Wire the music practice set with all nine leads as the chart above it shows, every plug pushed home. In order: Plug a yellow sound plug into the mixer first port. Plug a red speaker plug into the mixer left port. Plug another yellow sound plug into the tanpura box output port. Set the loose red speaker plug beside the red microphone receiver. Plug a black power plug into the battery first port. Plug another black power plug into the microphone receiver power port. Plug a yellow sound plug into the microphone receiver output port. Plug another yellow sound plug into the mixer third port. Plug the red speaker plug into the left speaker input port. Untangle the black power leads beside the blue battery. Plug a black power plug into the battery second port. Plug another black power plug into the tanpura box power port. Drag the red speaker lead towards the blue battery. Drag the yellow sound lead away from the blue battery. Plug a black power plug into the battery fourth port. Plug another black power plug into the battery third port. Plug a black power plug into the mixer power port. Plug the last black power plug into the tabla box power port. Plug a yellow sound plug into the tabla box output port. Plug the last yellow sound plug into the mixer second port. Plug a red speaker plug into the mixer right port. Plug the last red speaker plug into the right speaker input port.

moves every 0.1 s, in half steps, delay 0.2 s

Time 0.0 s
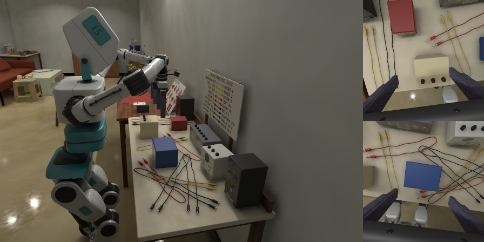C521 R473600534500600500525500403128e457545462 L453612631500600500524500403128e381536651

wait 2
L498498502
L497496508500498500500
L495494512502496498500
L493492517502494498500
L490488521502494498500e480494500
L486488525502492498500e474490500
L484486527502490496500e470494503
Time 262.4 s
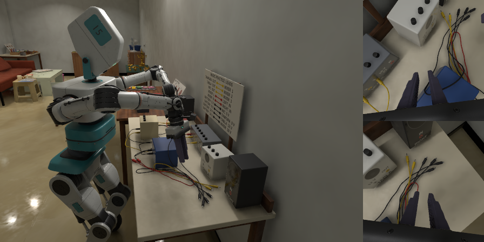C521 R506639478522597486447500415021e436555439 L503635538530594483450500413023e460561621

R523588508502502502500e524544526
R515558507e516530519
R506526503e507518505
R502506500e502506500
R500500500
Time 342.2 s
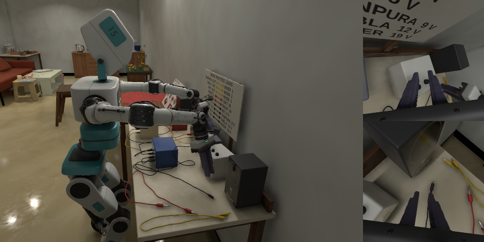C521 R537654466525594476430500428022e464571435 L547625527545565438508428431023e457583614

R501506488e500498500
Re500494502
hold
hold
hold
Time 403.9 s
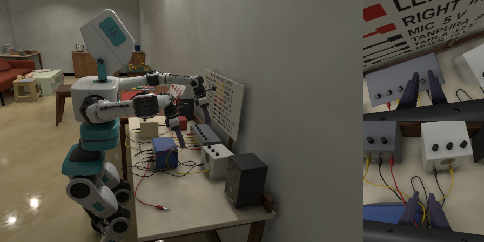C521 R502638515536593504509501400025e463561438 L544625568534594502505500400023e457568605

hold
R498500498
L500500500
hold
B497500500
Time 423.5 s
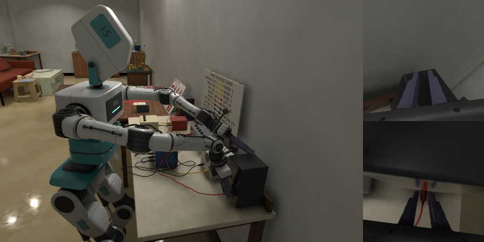C521 R555665456532595508524500403025e466585422 L580619467579542456481449416022e480581555

R490478501 L500494500e500482496
R472454502500498502500e489458471 L498468502
R441434513499498506500e481438462 L493446515502498504500
R412424530499498508500 L483448534503498508500
R397428539497496510500 L470470569507496513500
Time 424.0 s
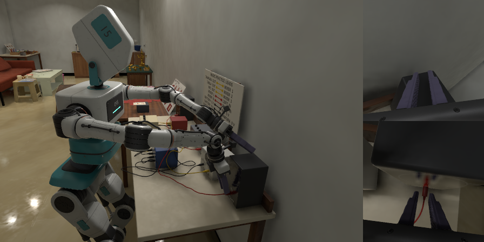C521 R551658456531595508525500403025e465580419 L580614467578544456482449416023e480578555

R393438542497496512500 L457492600510494519500
R390442546497496514500e478450482 L448502619512492523500e491458599
R388444548497496514500e479450492 L445508623512492525500e484458596
R386444548497496514500e482452498 L445512623512492525500
R388444548497496514500 L445512623512490527500
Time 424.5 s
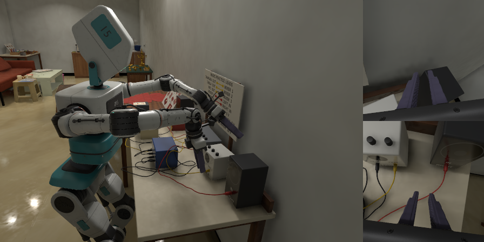C521 R522639468522597506528500404025e457564409 L570609491573559465495454411023e480567575

R388444548497494514500 L445512623512490527500
R388446548497494514500 L443512624512492527500
R392446546495496514500e490456519 L443510624512492527500e462488574
R399450543495496512500e490456525 L443510624510490527500e460488568
R423462533497496510500e494470519 L443510624510490527500e459494564
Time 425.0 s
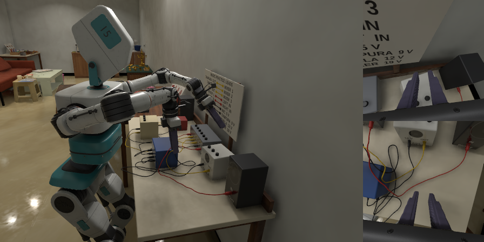C521 R492624480511599504532500405025e453552409 L554612525559577478511465407023e472562599

R452476522 L443510624510492527500e457498560
R477490510 L443510624510492527500
R492498505500500504500 L443508624510490527500
L443508624508490527500
L443508624509490529500
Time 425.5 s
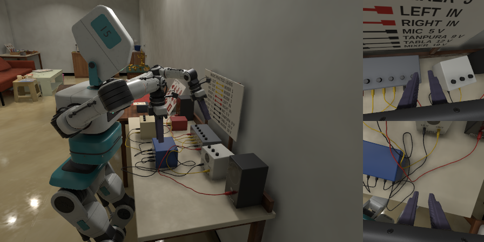C521 R477617486506600501534499406025e451545413 L539614559540591489526478406023e460561617

L441506624509490529500e459504536
L441506622508490527500
L442506620508492525500
L447506609506492526500
L461504582506492520500
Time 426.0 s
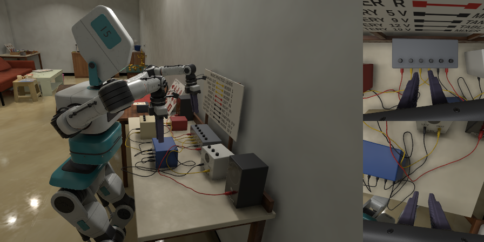C521 R477617486505600502534500406025e451545414 L523615592517598498538492408023e449563629

L475502552505496512500
L488502527503498506500
hold
hold
hold
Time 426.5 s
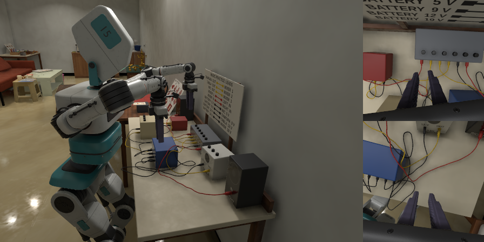C521 R477617486505600502534500406025e451545414 L515616607505600501542499409023e443566633

L500500500
hold
R500498500
R498498502
hold
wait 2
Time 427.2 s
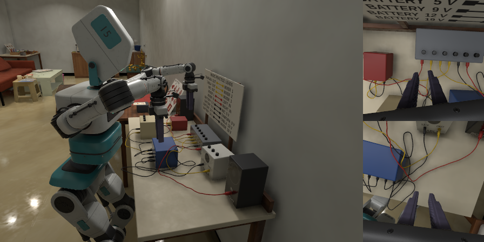C521 R477616487505600502534500406025e451545414 L515616607505600502542499409023e444566633

hold
hold
hold
hold
hold
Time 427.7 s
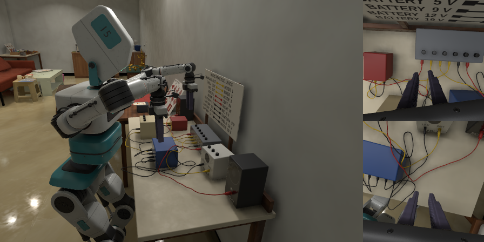C521 R477616487505600502534500406025e451545414 L515616607505600502542499409023e444566633

hold
hold
hold
hold
hold
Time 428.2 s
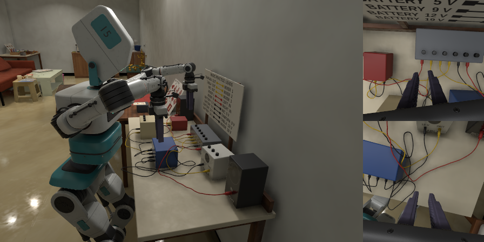C521 R477616487505600502534500406025e451545414 L515616607505600502542499409023e444566633

done
